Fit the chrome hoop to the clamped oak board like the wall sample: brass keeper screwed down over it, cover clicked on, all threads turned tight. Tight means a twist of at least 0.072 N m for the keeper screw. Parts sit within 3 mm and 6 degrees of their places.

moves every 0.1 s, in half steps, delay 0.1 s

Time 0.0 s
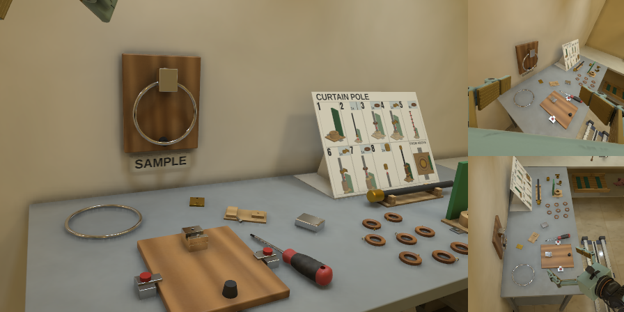C517 R444495376540551576589499454176e411339277

hold
R498510511501508506500
R498528527503520514500
R496544544508534523500
R495550548511546530500
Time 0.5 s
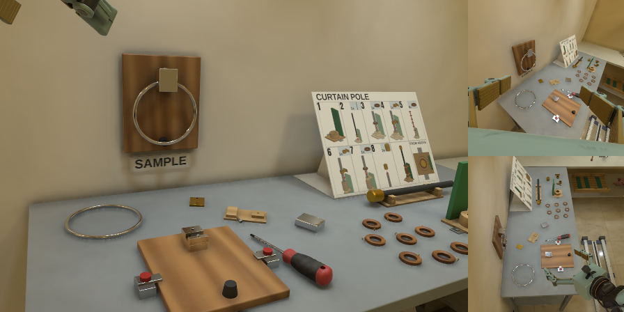C517 R444499380544552573584506446176e410341281

R493548549514552534500
R494544545517554535500
R497540540519554535500
R496536536521554534500
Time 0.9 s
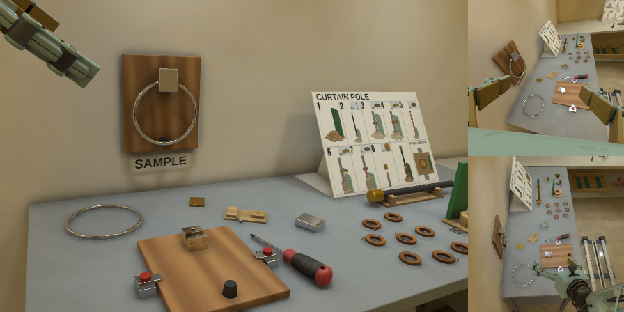C517 R443509390556557560552532421176e402350294

R496534534521552534500
R495532530521552534500
R497530530523552534500
R497528530523552534500
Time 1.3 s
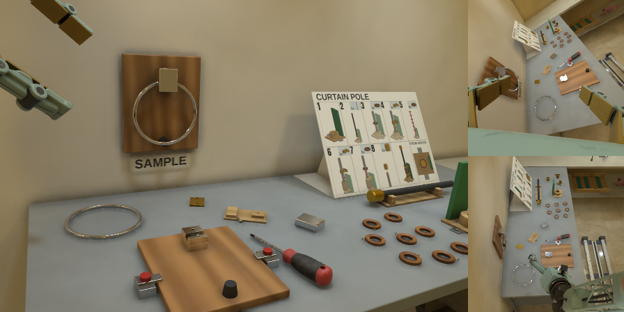C517 R442516397562565545507553415176e398357303

R498528527523550534500
R496526528523550536500
R496526528523550536500
R498526525523550534500
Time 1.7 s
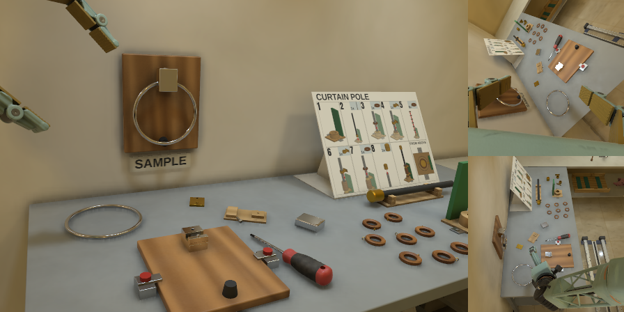C517 R441522403559574532460562432176e399362310

R498526525523550534500
R498524525523552534500
R499524523521552534500
R497526523521552534500
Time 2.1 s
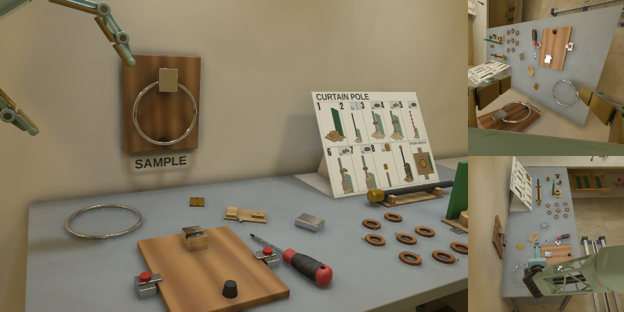C517 R440527408553582524428558461176e403366315

R498524525521552534500
R498524525521552534500
R498526525521554534500
R497526523519554535500
